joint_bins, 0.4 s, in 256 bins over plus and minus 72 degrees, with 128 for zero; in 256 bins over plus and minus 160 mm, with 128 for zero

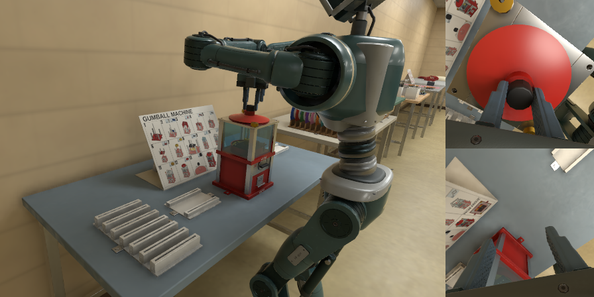R joints 113 43 -115 94 -73 80 76, 492 -225 1038, 0 1 -100, -50 -87 -1, 66. L joints 96 16 -86 107 97 -94 -158, 363 -4 1048, -1 1 -100, -94 -35 0, 31. Torso joints 431. Base. Camera -232 909 1255, 58 -74 -33, -77 -63 6

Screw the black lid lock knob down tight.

128 128 128 128 128 128 128 152 128 128 128 128 128 128 127 97 128 128 128 128
